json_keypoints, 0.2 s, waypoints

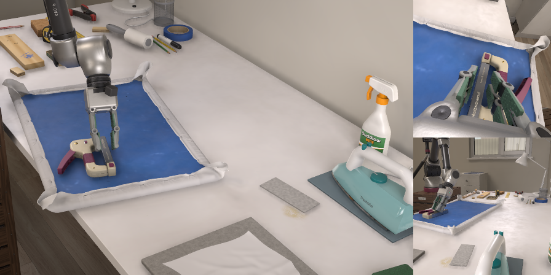R 566 -509 67, -18 -57 -80, -96 29 1, 31. Camera -109 -1913 998, 50 70 -51, 83 -56 4
{"arm": {"points": [587.9, -440.5, 163.3, 590.2, -516.5, 67.0, 541.5, -501.5, 67.5]}}

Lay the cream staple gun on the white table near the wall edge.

{"arm": {"points": [586.1, -440.8, 150.9, 589.9, -516.4, 54.3, 541.0, -501.8, 54.5]}}
